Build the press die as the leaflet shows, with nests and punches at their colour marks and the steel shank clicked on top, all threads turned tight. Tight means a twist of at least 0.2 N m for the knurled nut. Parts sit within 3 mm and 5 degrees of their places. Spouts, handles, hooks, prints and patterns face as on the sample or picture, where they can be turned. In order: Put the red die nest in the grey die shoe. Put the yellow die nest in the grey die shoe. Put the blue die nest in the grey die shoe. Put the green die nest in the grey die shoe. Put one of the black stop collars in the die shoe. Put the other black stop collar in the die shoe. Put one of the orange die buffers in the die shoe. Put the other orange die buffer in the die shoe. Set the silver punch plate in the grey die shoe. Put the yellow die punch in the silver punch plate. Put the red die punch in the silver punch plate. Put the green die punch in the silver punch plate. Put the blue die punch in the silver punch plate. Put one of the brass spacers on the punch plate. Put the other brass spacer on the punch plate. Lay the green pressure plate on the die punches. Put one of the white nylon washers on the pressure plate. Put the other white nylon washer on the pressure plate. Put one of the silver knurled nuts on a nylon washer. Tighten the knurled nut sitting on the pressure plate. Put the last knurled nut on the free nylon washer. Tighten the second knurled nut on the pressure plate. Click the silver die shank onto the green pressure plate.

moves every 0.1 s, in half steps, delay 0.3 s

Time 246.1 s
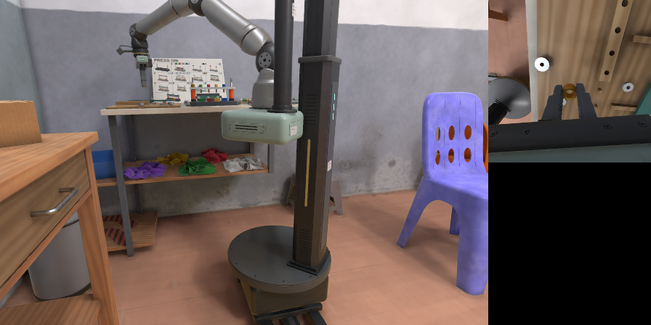C515 R387491583500600500459500591019e467413541

R597482533
R595486531
R597488533
R597488533
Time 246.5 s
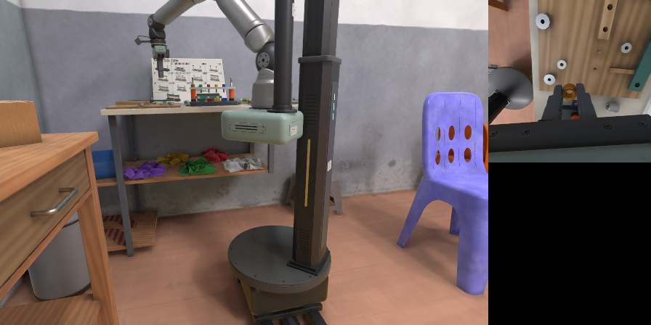C515 R407483590500600500460500592019e481401540

R597486533
R597486533
R597486533
R597488533e548484497
